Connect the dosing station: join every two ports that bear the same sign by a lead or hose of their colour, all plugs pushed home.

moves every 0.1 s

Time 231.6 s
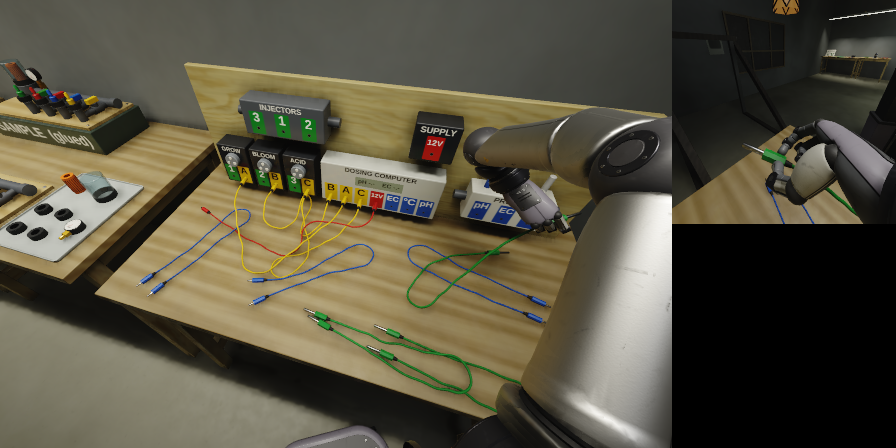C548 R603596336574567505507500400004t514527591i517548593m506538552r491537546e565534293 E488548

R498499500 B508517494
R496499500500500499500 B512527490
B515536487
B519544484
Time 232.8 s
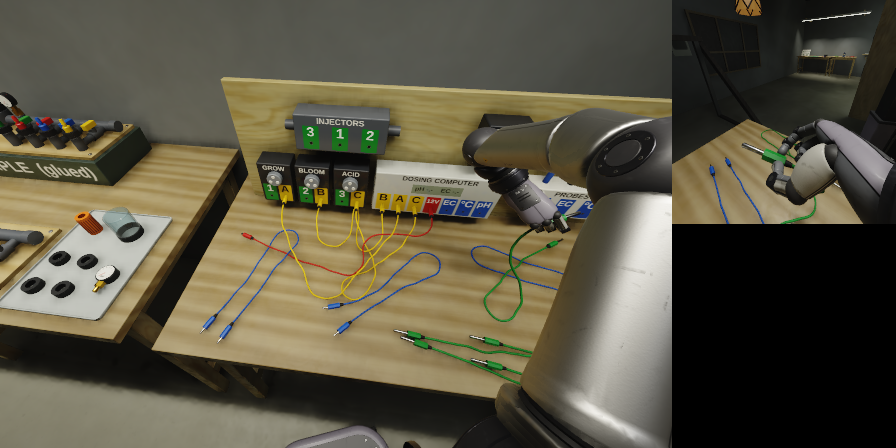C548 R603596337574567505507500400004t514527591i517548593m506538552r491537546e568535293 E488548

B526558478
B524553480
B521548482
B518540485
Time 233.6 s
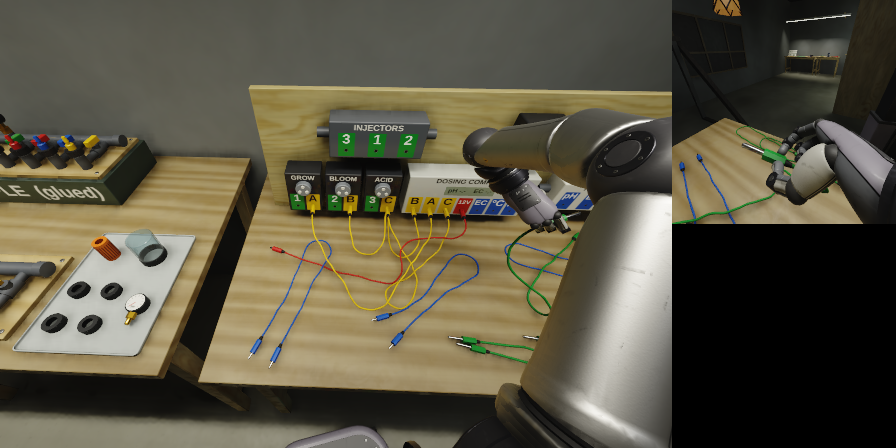C548 R603596336574567505507500400004t514527591i517548593m506538552r491537546e566535293 E488548

hold
hold
hold
hold
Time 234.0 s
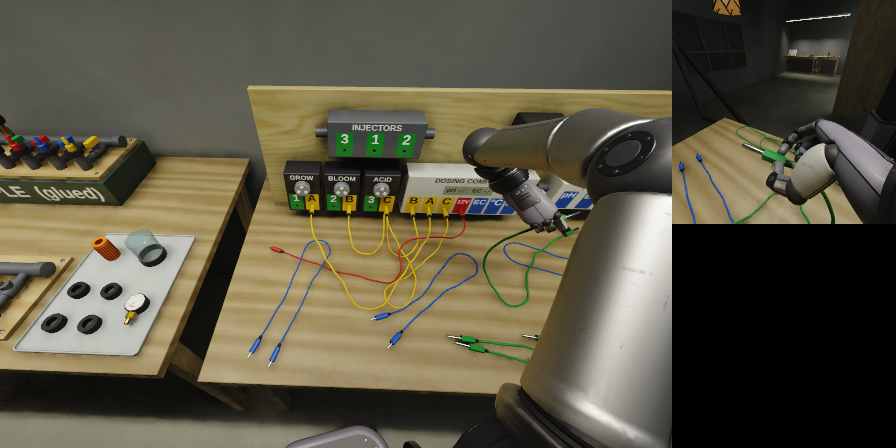C548 R603596337574567505507500400004t514527591i517548593m506538552r491537546e565535293 E488548

hold
hold
hold
R497499500500499500500
R483501502501492500500
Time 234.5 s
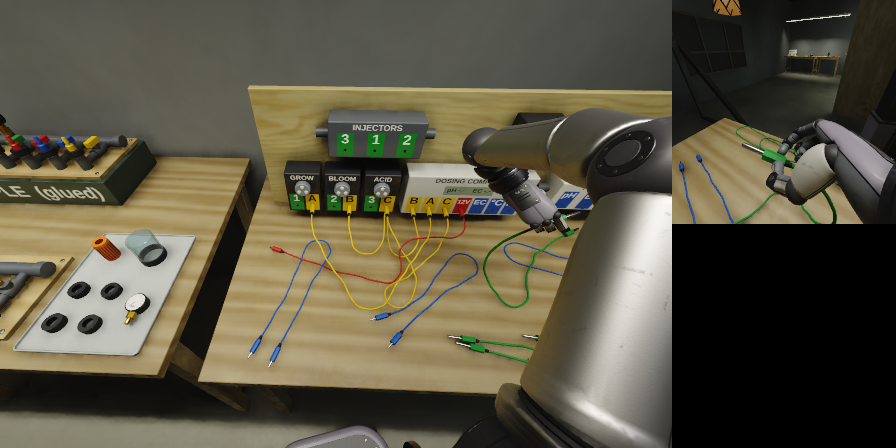C548 R603596337574567505507500400004t514527591i517548593m506538552r491537546e565535293 E488548

R466503504501483500500
R449507507501475500500
R439509509502469500500t502514493i501485490m500499501r500500501
R435514510502467501500t503516491i502483488
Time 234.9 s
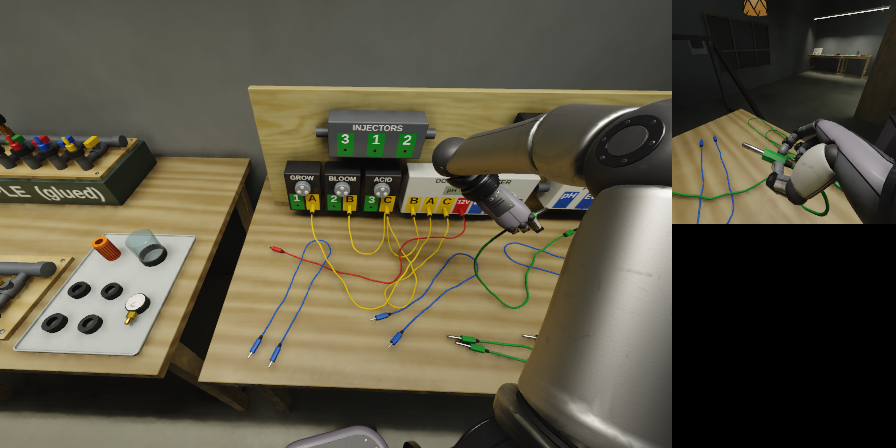C548 R589598340571566524531501405003t514527591i517548593m506538552r491537546e560530292 E488548

R434517510501465502500t503519489i503481485
R435521510500466502500t503521487i504480483
R435523511500466503500t503523485i505478481
R436526511499466504500t504525483i506477479
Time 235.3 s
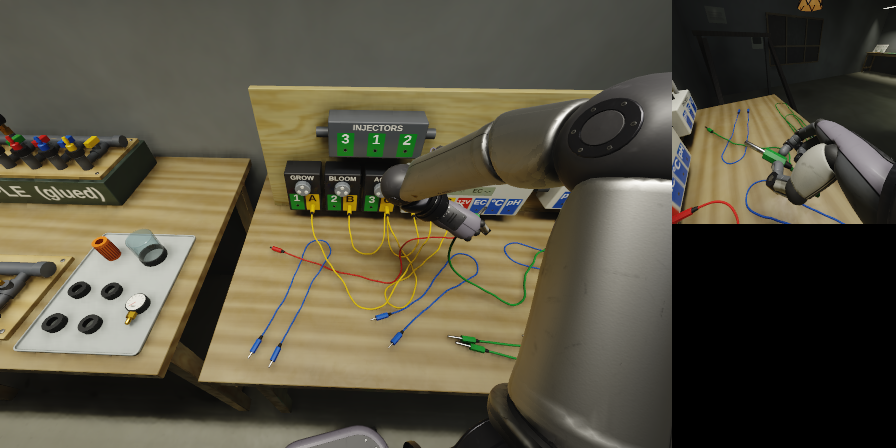C548 R567605344555567550566503425003t514527591i515548593m506537553r491537547e551527292 E488548

R438529511498467504500
R439531511497467504500
R440534512497468504500
R441536512496468504500
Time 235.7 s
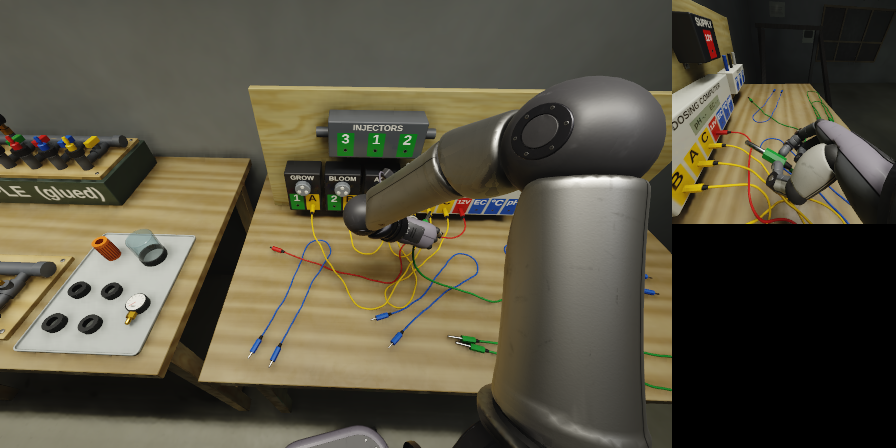C548 R545616349529571565589504455003t514527592i515547593m506537553r491537547e543529296 E488548

R444537513495470504500
R451537517493473504500
R460536523490477504500
R475531530488485503500
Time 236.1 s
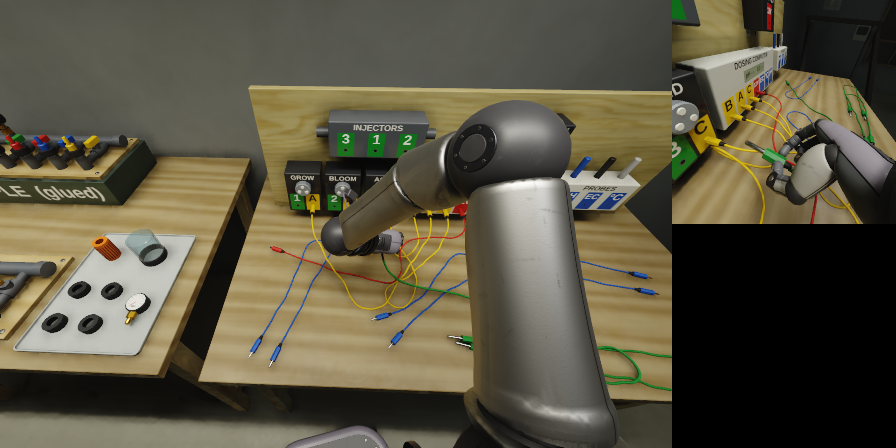C548 R527629355505576564599506485003t514527592i515547593m506537553r491537547e536536302 E488548

R488524533487492502500
R497514525491497501500
R500506513495499501500
Rt503522485i505479483
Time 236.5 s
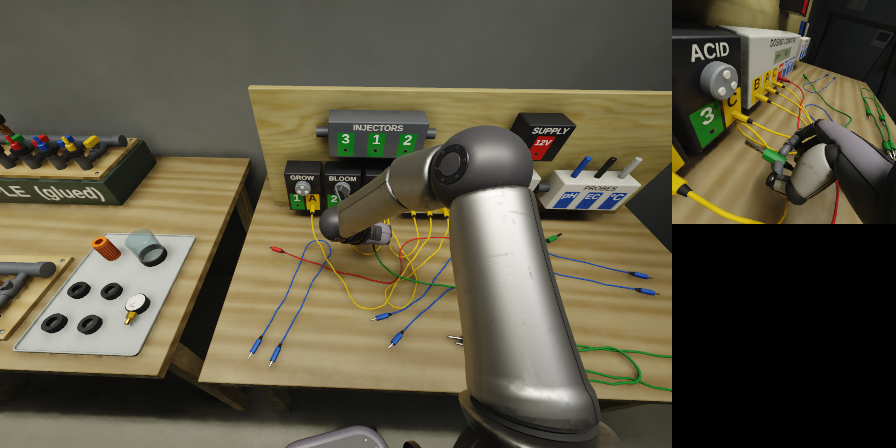C548 R524636363499584555599507492003t514527592i515547593m506537553r491537547e536544305 E488548

Rt502518489i504483487m500501499r500500499
Rt501513493i503487491
hold
hold
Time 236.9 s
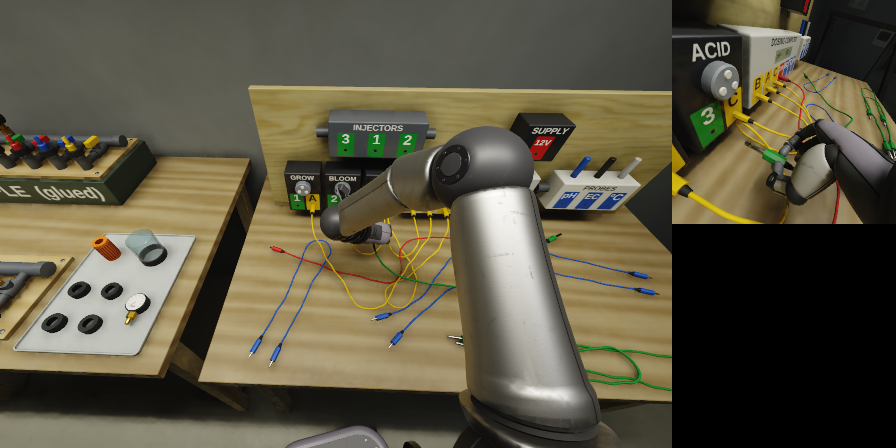C548 R524636363499584555599507492004t514527591i515548593m506538552r491537546e536544306 E488548

R500500510499497500500
R501502521498494500500
R501503529498494500500
R501503528
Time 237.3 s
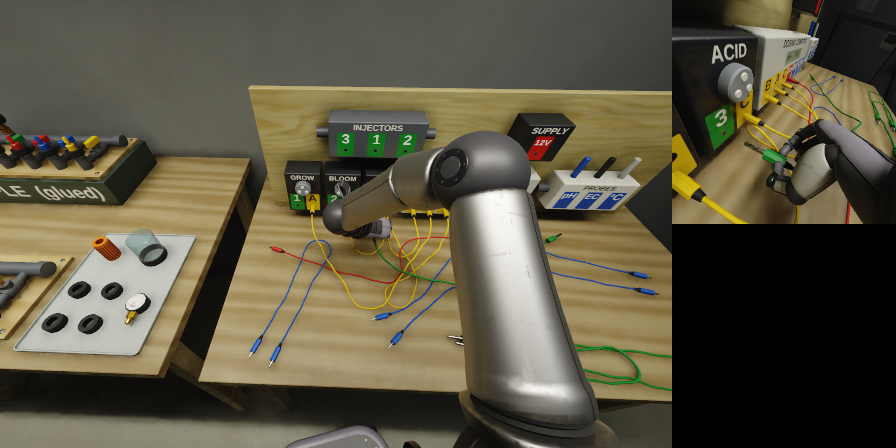C548 R525636369496585553600507496004t514527591i515547593m506538552r491537546e537546307 E488548

R500501519
hold
hold
hold
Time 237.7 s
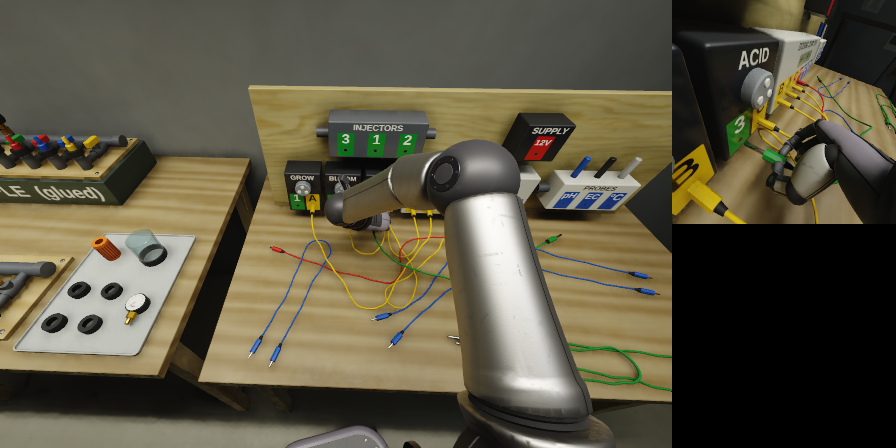C548 R525637374495585553600507497004t514527591i515547593m506538552r491537546e536549308 E488548

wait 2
R499500501501500500500
R499500503502500500500
R499500505
R500500505
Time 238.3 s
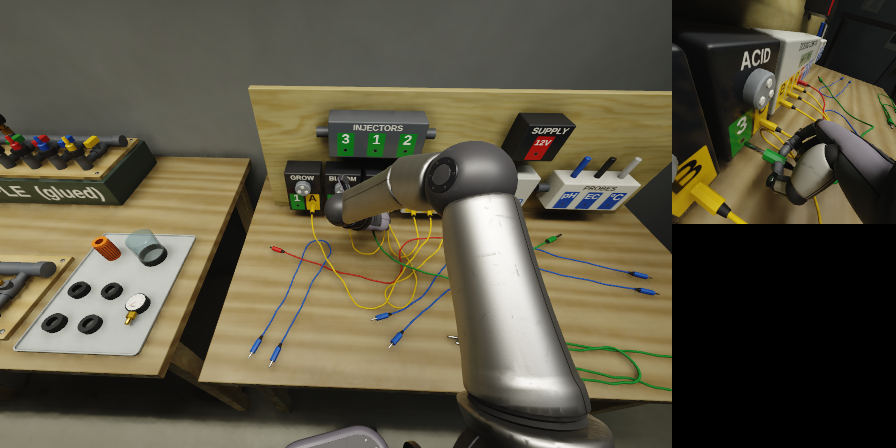C548 R525637375495584554600507497004t514527591i515547593m506538552r491537546e536549308 E488548

R500499505
R500499504
hold
R499499501
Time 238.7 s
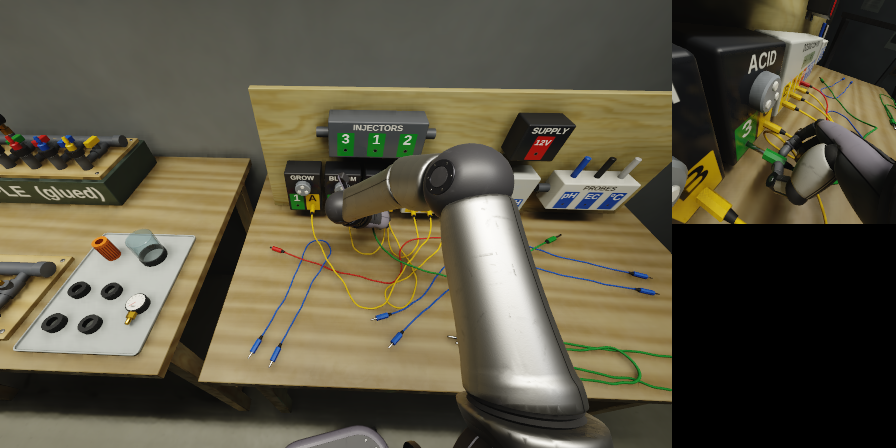C548 R525637377495584554600507497004t514527591i515547593m506538552r491537546e536550309 E488548

R499499500
hold
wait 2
R499499500
R499499502
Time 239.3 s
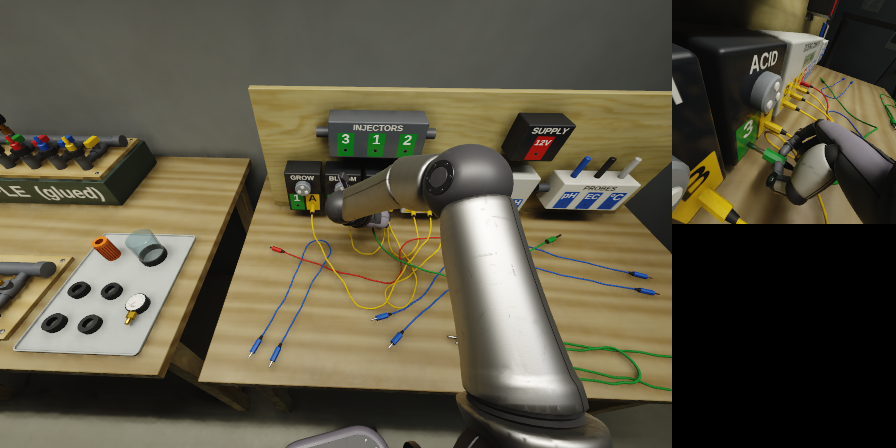C548 R525637377495584554600507497004t514527591i515547593m506538552r491537546e536550309 E488548

R499499505
R499499506
R499499507
R499499507
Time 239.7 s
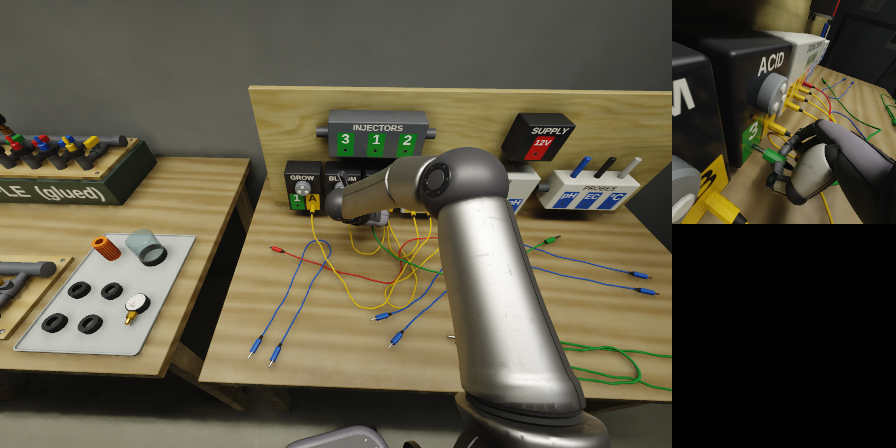C548 R525637379495584554600507497004t514527591i515547593m506538552r491537546e536552309 E488548

R498499508501500499500t501516491i504484489m500499501r500500501
R498499509t502518490i504482487
R498499509t502520488i504481485
R497499509t503522486i505479483
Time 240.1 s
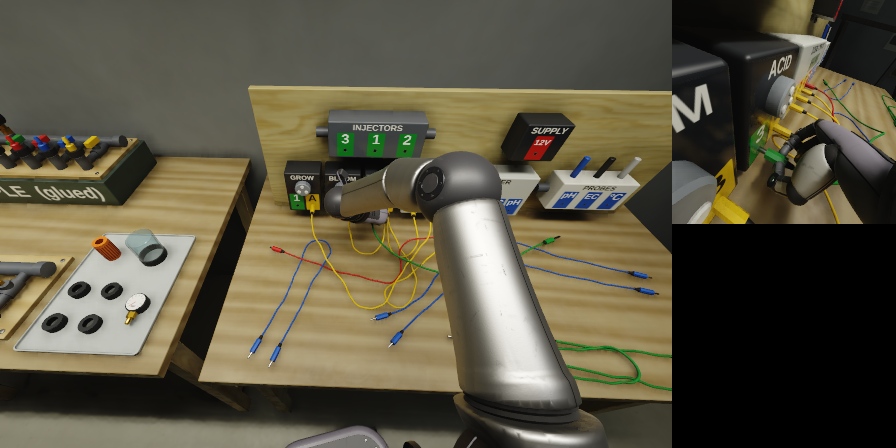C548 R524638381496584554600506497003t512527591i515548593m506537553r491537547e535553310 E488548

R496498510t504524484i506477480
R497498511t505524484i506476479
R498497513
R499498513
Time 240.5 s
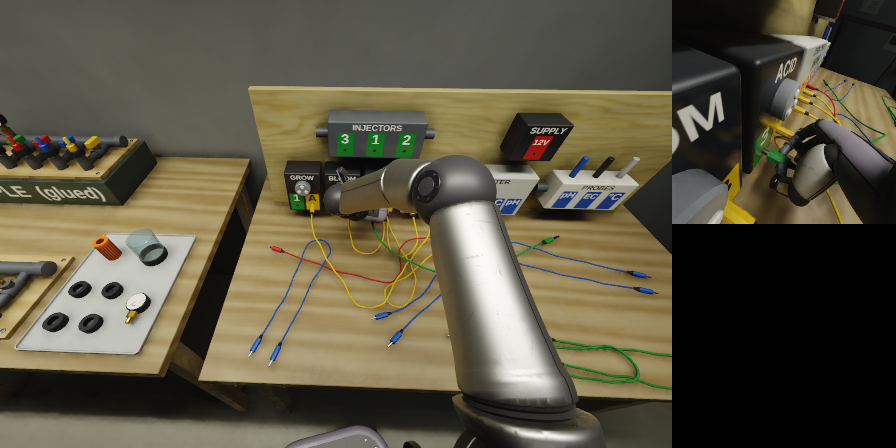C548 R524637384497584554600506496002t510528590i515548593m506537553r491537547e534555311 E488548

R499499514
R498500514
R497500513
R496499511
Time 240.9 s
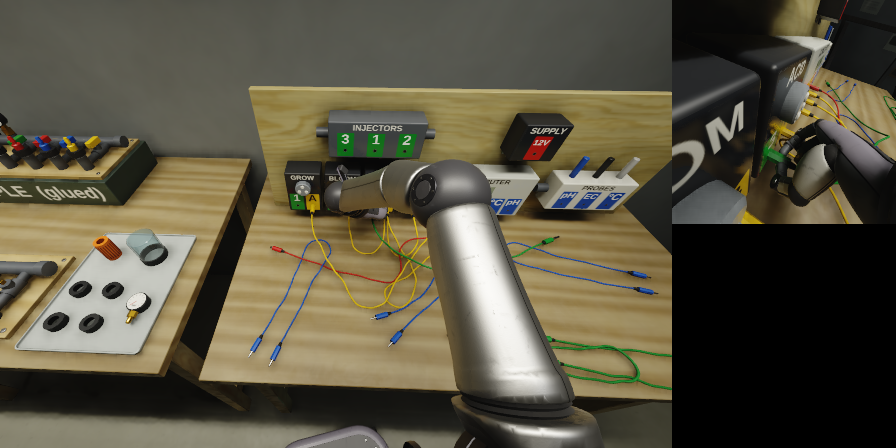C548 R524638386497584554600506496002t510528590i515548593m506537553r491537547e534557312 E488548

hold
R497498510
R498497510
hold
R498497509
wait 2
R498498506
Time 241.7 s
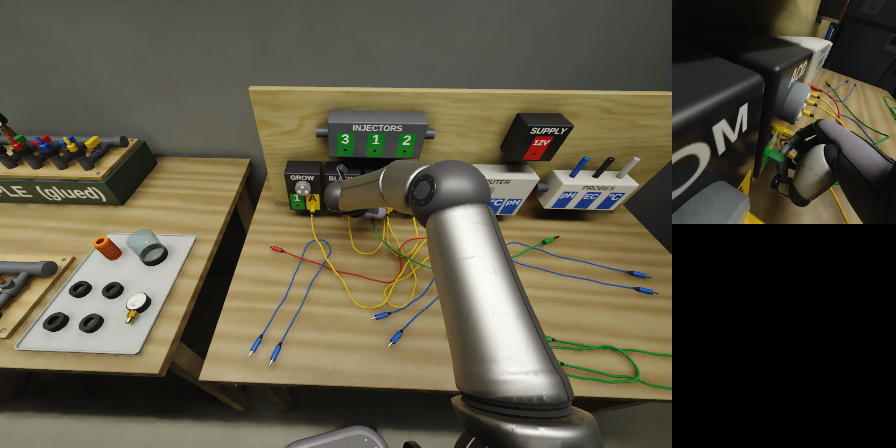C548 R524638386497584554600506496002t509529590i515549593m506537553r491537547e533557312 E488548

R498498503t507518489i505480485
R499499500t502507497i501492496
R499500498t500499500i500501500
R499500497t500498500i500502500
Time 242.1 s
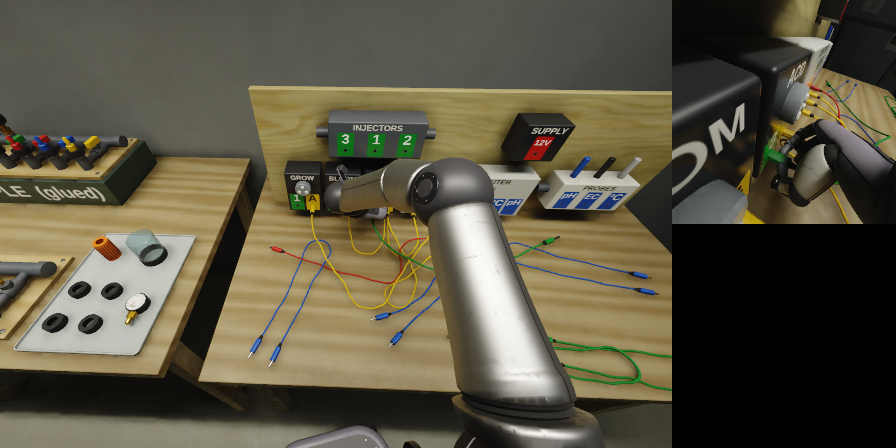C548 R524637385496584555600506497002t509528590i515550594m506537553r491537547e534556311 E488548

R499499497t500496500i500503500
R499491492t500496500i500504500
R499482485t502492501i499509498m500499504r500499504
R499476472502500500500t503496500i499506498m500498506r500497505
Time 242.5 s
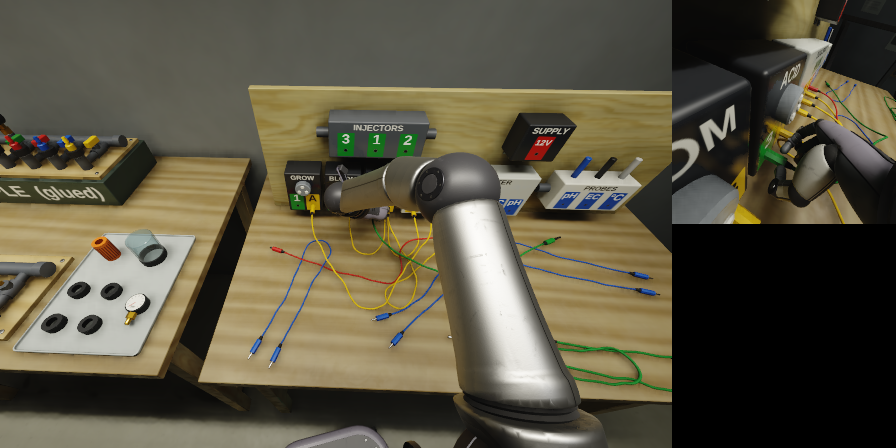C548 R524635382496584555600506497011t510523590i515555593m506537554r491536548e535553309 E488548

R498476459503501500500t504499501i500503499m500499507r500498506
R497478445504501500500t503501500m500500505
R497479437505501500500i500499500m499501503r500500503
R498481438505500500500m499501502e502462476
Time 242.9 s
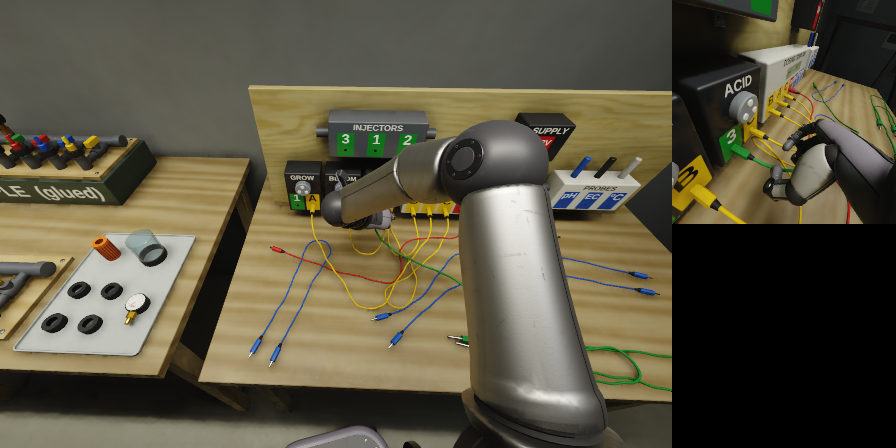C548 R524628367496581558600507497013t514522590i514558592m505536561r491534554e538540304 E488548

R498484446504500500500
R499490465m500500501
hold
hold
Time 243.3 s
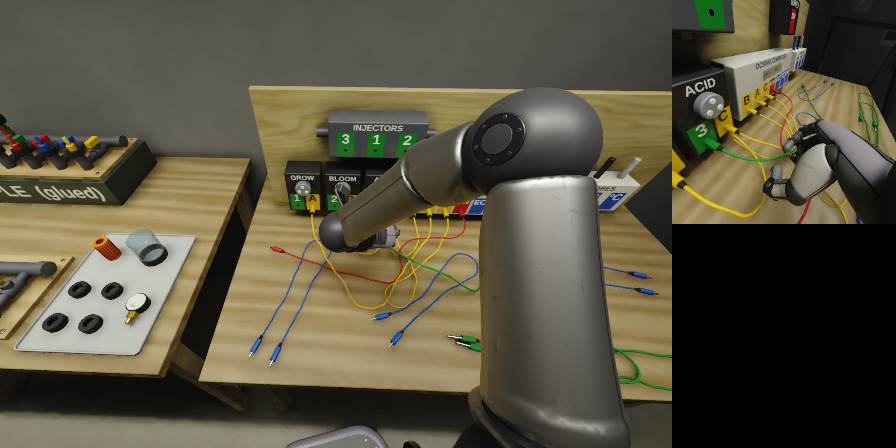C548 R524624353496579561600507497013t514522590i514558592m505536562r491534555e538532298 E488548

hold
hold
R499499499501500500500
hold
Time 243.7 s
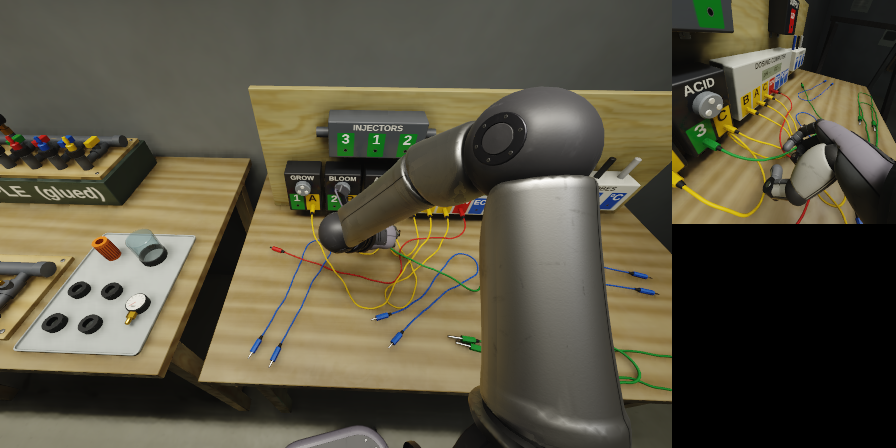C548 R523624353496579561600507497013t514522590i514558592m505536562r491534555e538532298 E488548

hold
hold
B499497500
B497487500
B493473500
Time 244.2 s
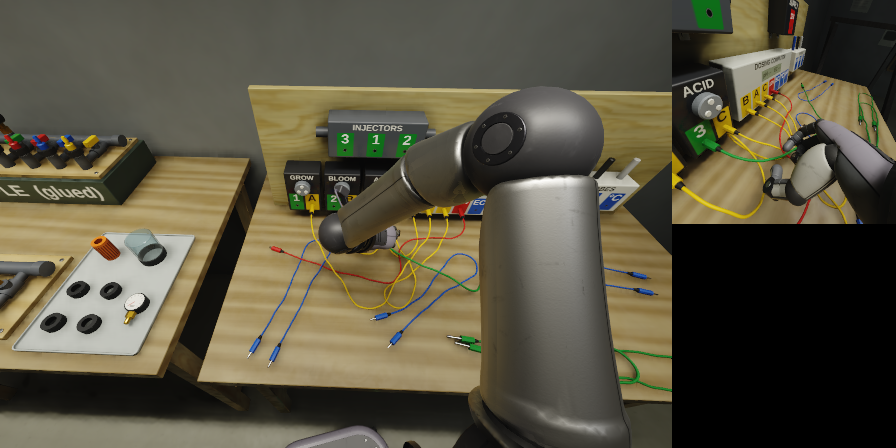C548 R524624353496579562600507497013t514522590i514558592m505536562r491534555e539532298 E488548

B489459499
B486449499
B485443499
B485440499
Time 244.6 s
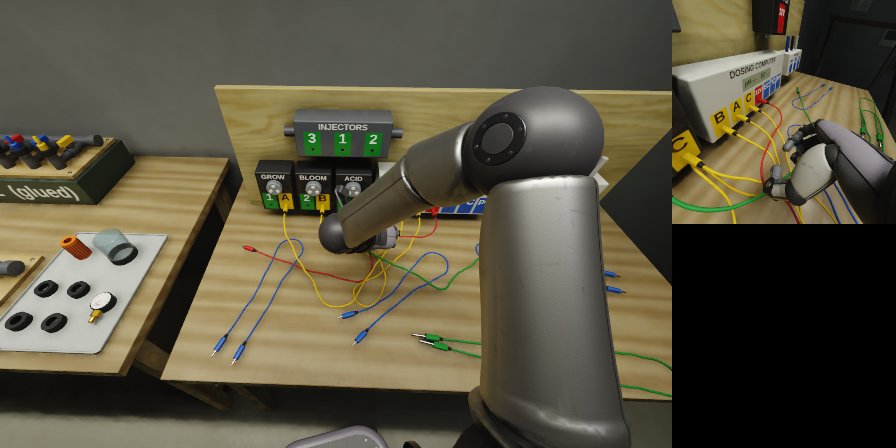C548 R523624353496579562600507497013t514522590i514558592m505536562r491534555e538532298 E488548

B485441499
B486446500
B488454500
B491465499
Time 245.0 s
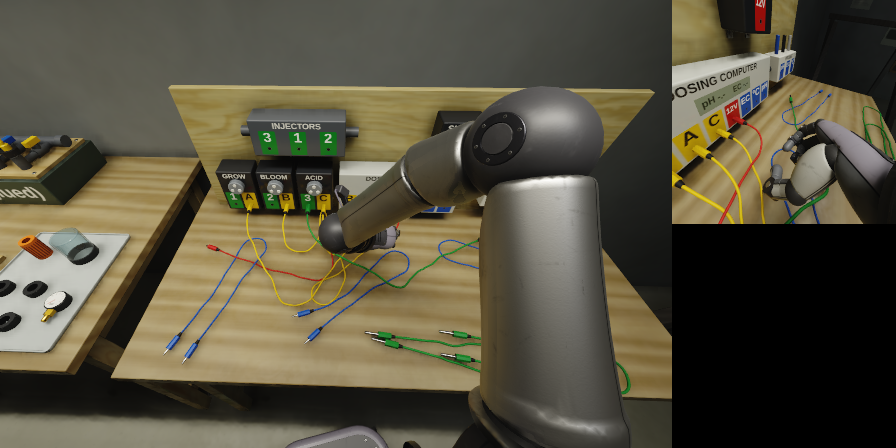C548 R523624353496579562600507497013t514522590i514558592m505536562r491534555e537532298 E488548

B494478499
hold
hold
hold
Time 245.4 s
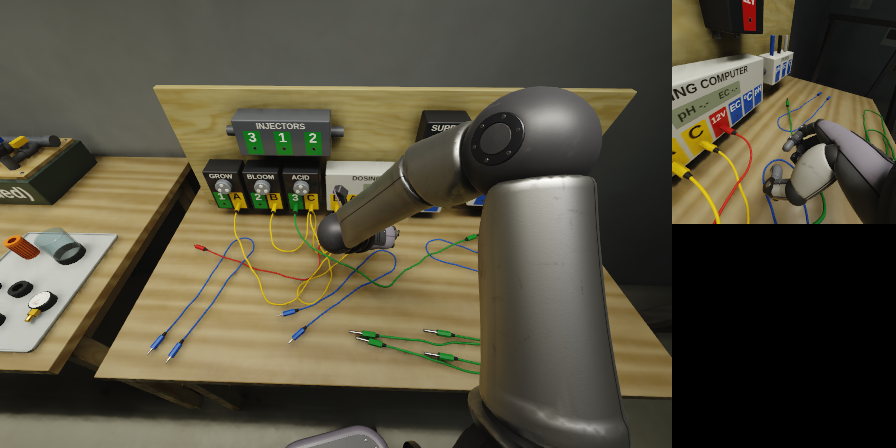C548 R523624353496579562600507497013t514522590i514558592m505536562r491534555e537532298 E488548

hold
hold
hold
hold
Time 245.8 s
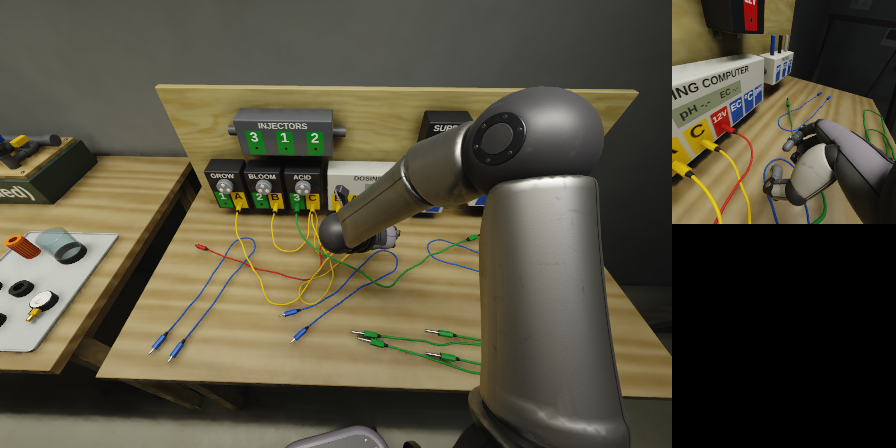C548 R523624353496579562600507497013t514522590i514558592m505536562r491534555e538532298 E488548

hold
R515496501503506499500t500499501i500501500
R533492502507513498500
R554491505510521497500t500499500
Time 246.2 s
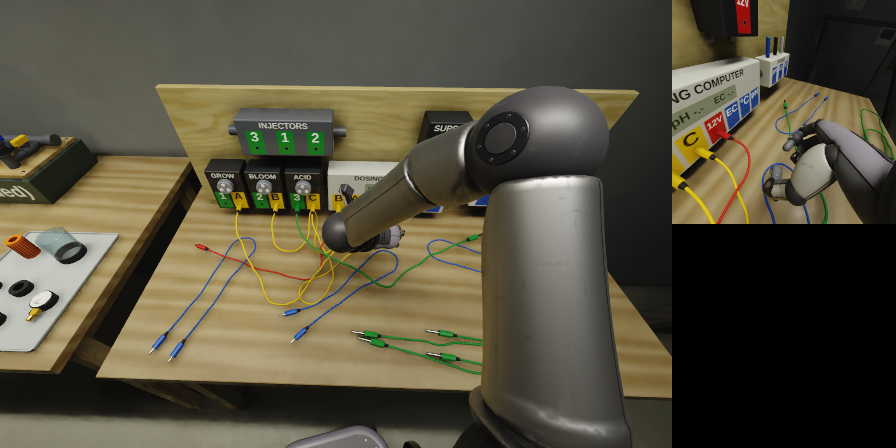C548 R528623354500577564599506492014t514521591i514558592m505536562r491534555e539531298 E488548

R567492507510526496500
R576497508508529495500
R579503509505530495500
R580511509501530496500
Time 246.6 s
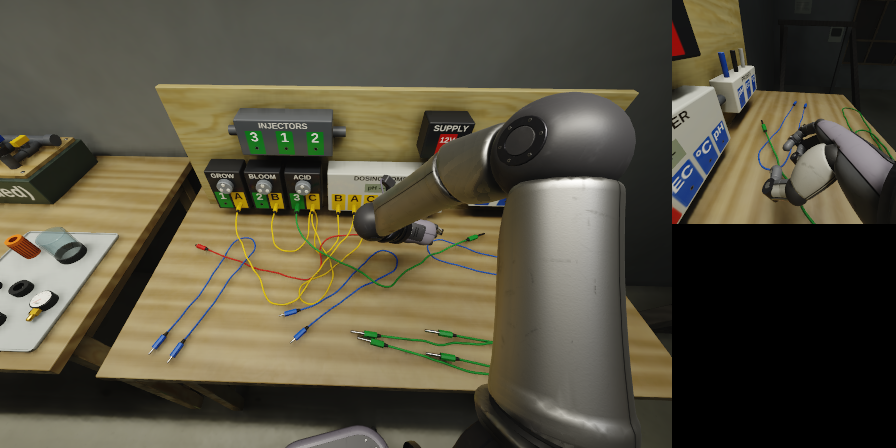C548 R553621357525570567592504462014t514521590i514559592m505536562r491534555e546533299 E488548

R578518510497530498500
R574525510495528500500
R566531510494524502500
R550535510495517502500
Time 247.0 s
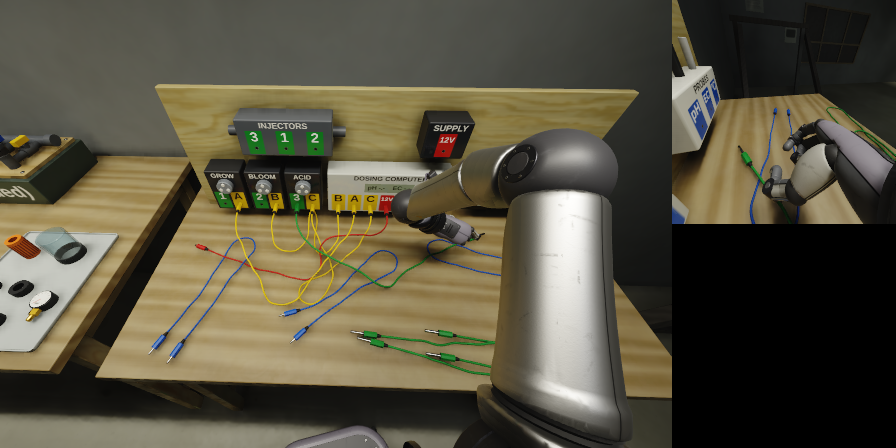C548 R579629360545572552575501434014t514521590i514559592m505536562r491534555e554545304 E488548

R533534510
R516524507
hold
hold
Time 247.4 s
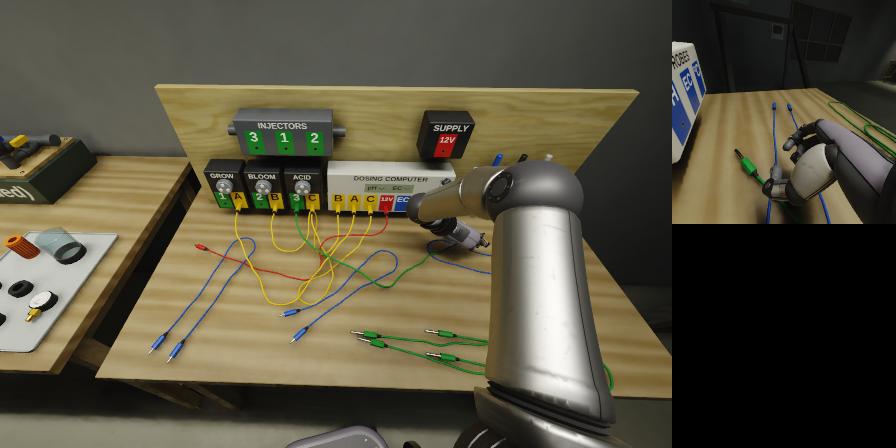C548 R587638362548574546569500428014t514521590i514559592m505536562r491534555e556555308 E488548

hold
hold
R507506507t500498500i500501500
R515512515500499500500
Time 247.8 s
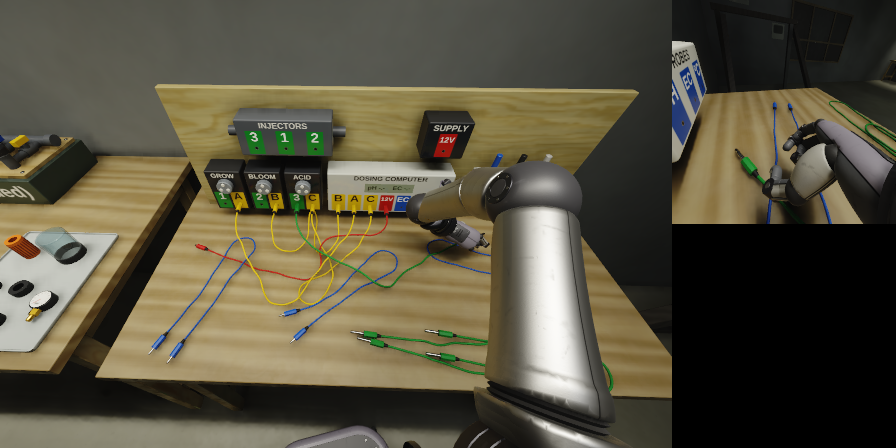C548 R588639363548574547570500428015t514520590i514559592m505536562r491534555e556556308 E488548

R520518520
R519519519
R514519514
R508518508
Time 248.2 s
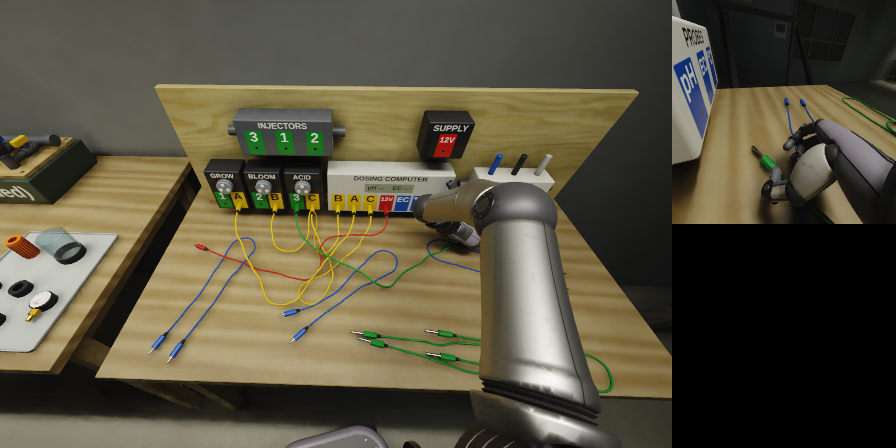C548 R594645369548574547570500429016t514519590i514560592m505536562r491534555e556565310 E488548

R504516504
R501514501
R500509500
Rr501500501
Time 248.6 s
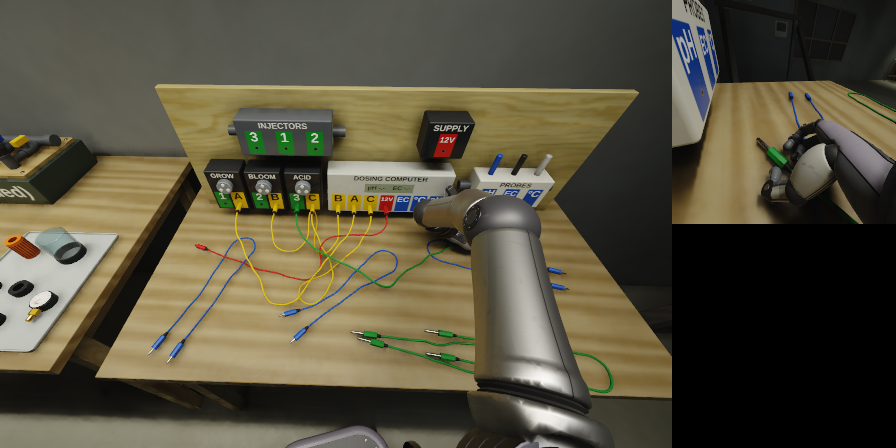C548 R595651371548574547570500429016t514519590i514560592m505536562r491534555e556571311 E488548

hold
Rt500504500i500495500
Rt501505500
Ri501495500
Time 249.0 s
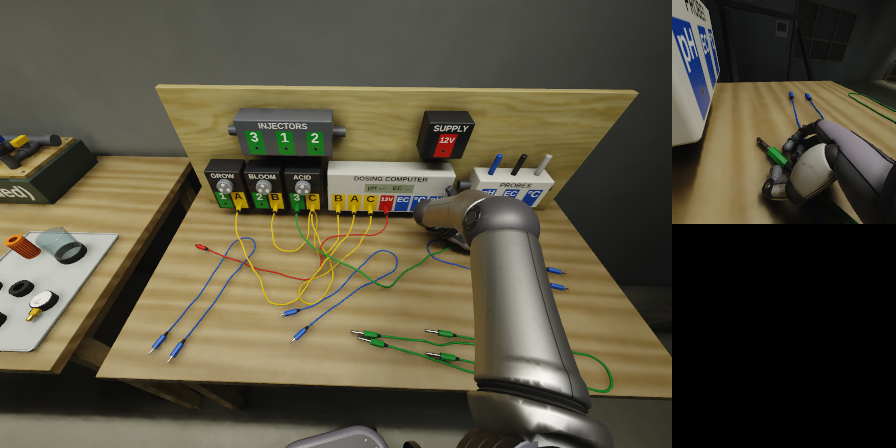C548 R596651371548574547570500429012t514522590i514556592m505536562r492534555e556571311 E488548

Ri501494500
Rt500502500
R499502499501500500500t500502500i501494500
Rt500503500i501494500
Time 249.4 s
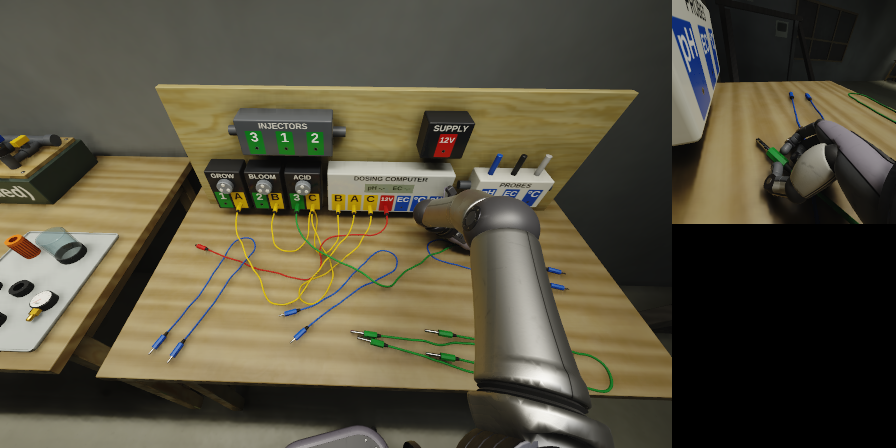C548 R596651371548575547570500429006t515525590i515550592m505536562r492534555e556571311 E488548

Rt500503500i500494500
Rt500502499i500497498
R499502499t500507497i501493495m500500498r500500498
Rt501511495i502489493m500500497
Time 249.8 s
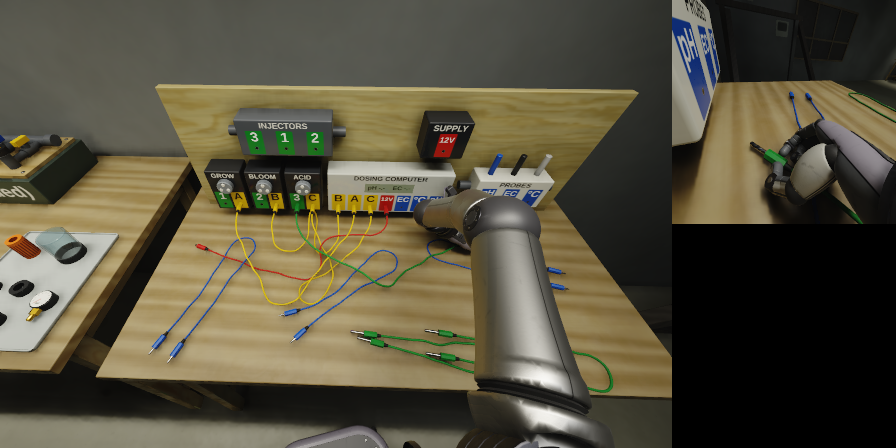C548 R596651371547574547570500429004t515525591i515547592m505536562r492534555e556571311 E488548

Rt501512495r500500497
Rm500500497
hold
Ri497492496m500500497r500500498
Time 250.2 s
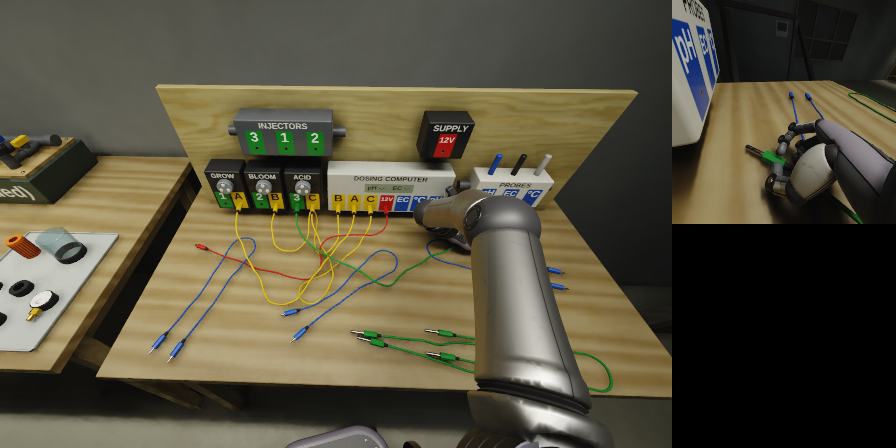C548 R596651371547574547570500429003t514525592i520545591m505537558r491534553e556571311 E488548

R499500500r500500498
R499498500
R499496500t501513493m500500498r500500498
R499494499
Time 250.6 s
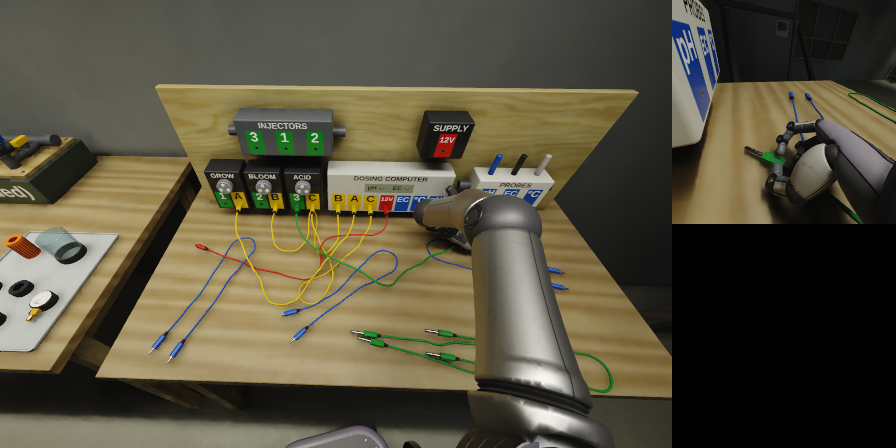C548 R595650371547574547570500429002t514525592i521543591m505537556r491535552e556570311 E488548

R499495499
R500496499t502508497i499496498m500501498r500501498
hold
Rt502507497i500494497r500501498
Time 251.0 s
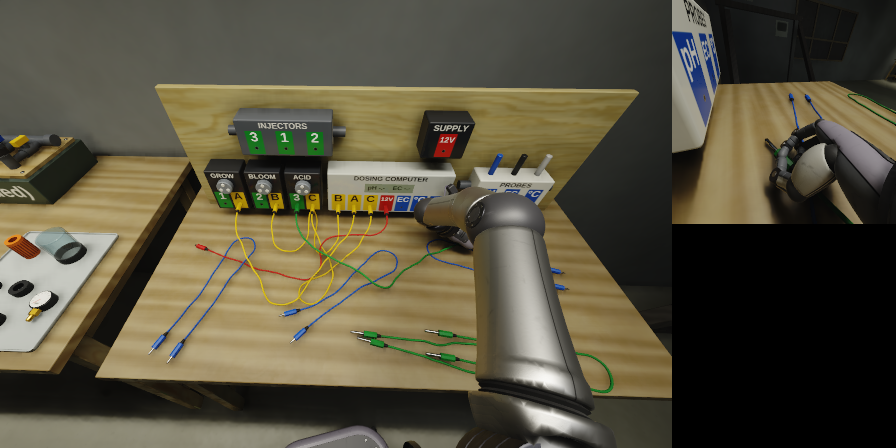C548 R595649371548574547570500429000t514533589i516541590m505537553r491535549e556569311 E488548

Rt502508497i501493496r500501498
Rr500501498
R499497499r500500499
R498491497t501501499i500500499m500500503r500499502
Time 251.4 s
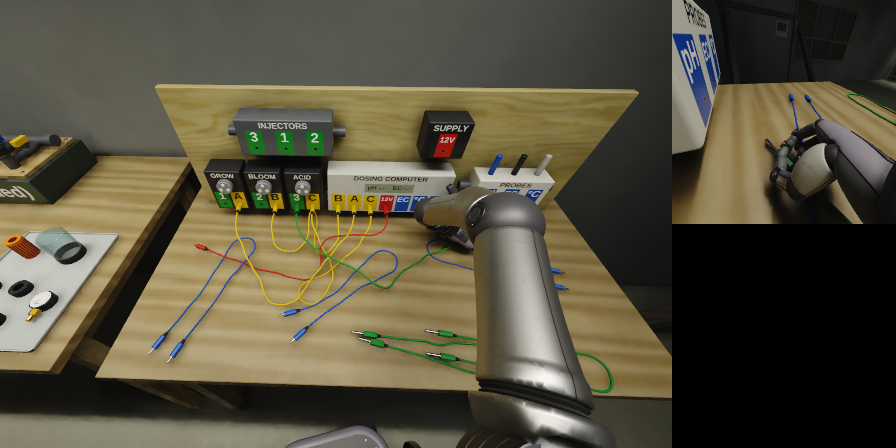C548 R595649371548574547570500429000t514533590i517541590m505538553r491536547e556569311 E488548

R495484494t500491501i498512501m500498506r500499504
R489476488t500485502i498519501m500500506r501497506
R483471483i497516501m500500505r500498506
R478468478t500493500m500500504r500499504
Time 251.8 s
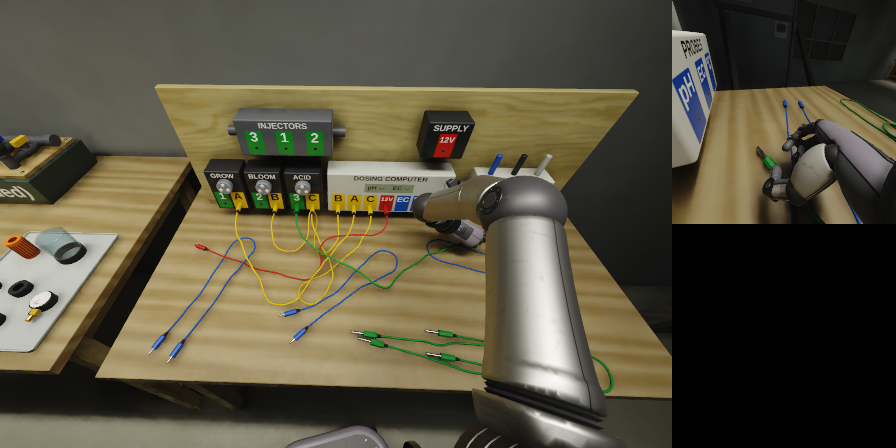C548 R592641367547574547570500429015t514520591i514558591m505537560r492533554e557561309 E488548

R479470478t500498499
R485480484
hold
hold
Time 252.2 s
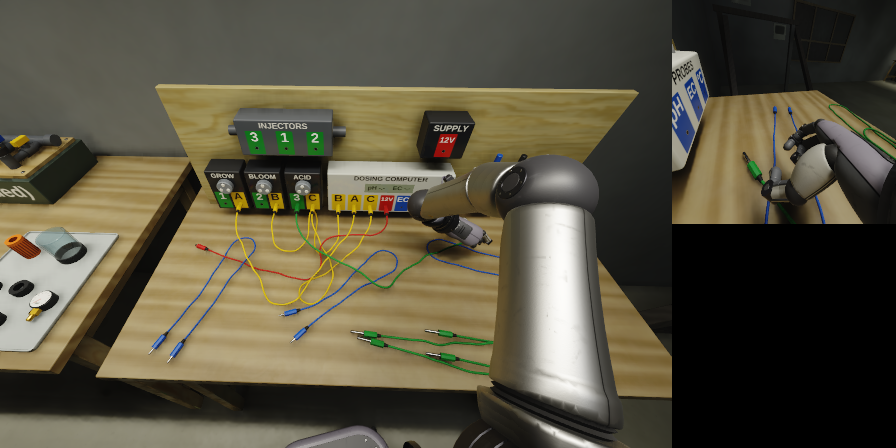C548 R587635363547574548570500429016t514519590i514560592m505536562r491534555e557552307 E488548

R499499499
hold
hold
R505506504500502500500
R513516511500505500500
